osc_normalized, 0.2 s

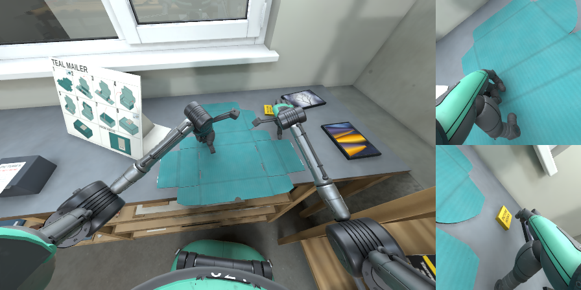R 658 -198 797, 27 -25 -93, 96 7 26, 96, tips 15 -37 105, 21 130 107, 4 130 108, -13 131 105, -31 125 83. L 505 76 786, -20 -16 -97, -93 -27 23, 29, tips 16 -17 107, 16 -78 108, 6 -43 74, -10 -40 66, -22 -39 60. Base. Head 6 43. Camera 151 8 1253, 61 8 -79, 10 -99 -2

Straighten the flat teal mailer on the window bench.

[0.000, 0.000, 0.000, 0.000, 0.000, 0.000, -1.00, 0.000, 0.000, 0.000, 0.000, 0.000, 0.000, 0.000, 0.000, 0.000, 0.000, 0.000, 0.000, 0.000, 0.000, 0.000, 0.001, -0.001, -0.005, -0.004, 0.008, 0.001, 0.38, 0.000, 0.000, 0.000, 0.005, 0.009, 0.000, 0.000, 0.000, 0.000, 0.000, 0.000, 0.000, 0.000, 0.000, 0.000, 0.000, 0.000, 0.000, 0.000, 0.000]
